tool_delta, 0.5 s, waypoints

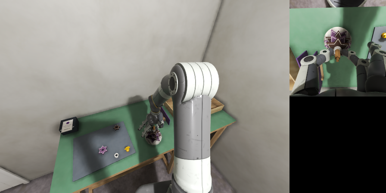R 70 729 514, 0 100 0, -95 0 -31, 23, tips 0 -25 176, 30 98 175, 0 21 178, -30 105 172. Base. Camera 854, 0 63 78, 100 0 0

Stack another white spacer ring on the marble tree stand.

R500500501500500500514t500493500i500513493m500509500r500508494 B500500500
